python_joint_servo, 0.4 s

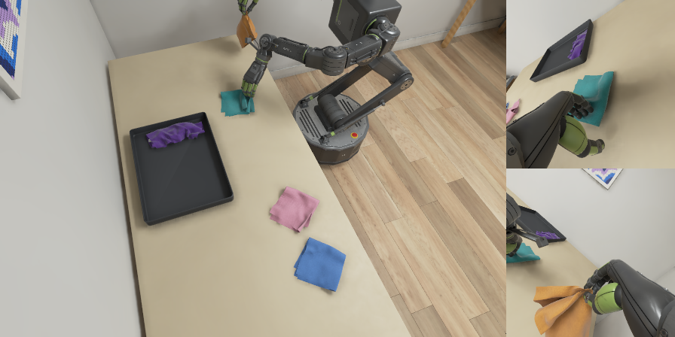R joints 100 55 -77 117 58 -66 54, 539 -166 1004, 39 11 -92, 89 22 40, 0, tips 16 42 123, 21 57 125, 4 55 125, -12 51 122, -27 53 109. L joints 97 22 -102 79 64 -82 92, 609 121 811, -5 -4 -100, -86 -51 6, 56, tips 15 -11 125, 21 -82 125, 4 -83 125, -12 -83 122, -27 -85 109. Torso joints 258. Base. Camera 948 1134 1835, -17 -49 -85, -95 32 0
right.servo_j([1.742, 0.960, -1.340, 2.039, 1.011, -1.160, 0.948])
right.gripper.move(0.000)
right.move_thumb(0.016, 0.042, 0.123)
right.move_index(0.021, 0.057, 0.125)
right.move_middle(0.004, 0.055, 0.125)
right.move_ring(-0.012, 0.051, 0.122)
right.move_little(-0.027, 0.053, 0.109)
left.servo_j([1.693, 0.380, -1.775, 1.382, 1.119, -1.425, 1.606])
left.gripper.move(0.056)
left.move_thumb(0.015, -0.011, 0.125)
left.move_index(0.021, -0.082, 0.125)
left.move_middle(0.004, -0.083, 0.125)
left.move_ring(-0.012, -0.083, 0.122)
left.move_little(-0.027, -0.085, 0.109)
torso.move(0.258)
base.move(0.000, 0.000, 0.000)

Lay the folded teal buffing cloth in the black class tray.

right.move_thumb(0.017, 0.053, 0.119)
right.move_index(0.020, 0.049, 0.122)
right.move_middle(0.004, 0.051, 0.123)
left.servo_j([1.673, 0.378, -1.780, 1.379, 1.101, -1.411, 1.616])
left.move_ring(-0.012, -0.084, 0.122)
